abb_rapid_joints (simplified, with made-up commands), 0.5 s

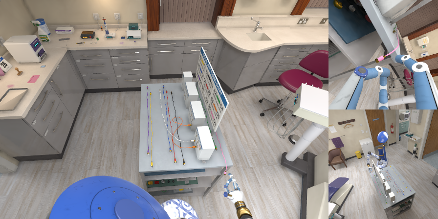R joints 73 36 25 129 82 63 -101, 478 -123 876, 77 59 -24, 62 -61 50, 35, tips 0 8 133, 34 20 150, -26 15 146. Torso joints 410. Base. Camera -52 63 1968, 55 35 -75, 55 -84 2
MoveAbsJ [72.6,36.2,25.2,128.5,81.6,62.7,-100.8], v10, fine, tool0;
g_MoveTo 35.4;
Set_thumb [0.0,7.5,133.0];
Set_index [33.9,19.6,150.4];
Set_middle [-26.3,15.3,146.4];
Set_torso [410.4];
Set_base [0.0,0.0,0.0];

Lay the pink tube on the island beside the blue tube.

g_MoveTo 72.3;
Set_thumb [0.0,-23.7,140.0];
Set_index [67.4,39.3,146.2];
Set_middle [-27.0,16.3,146.3];
Set_base [0.1,-0.1,0.0];
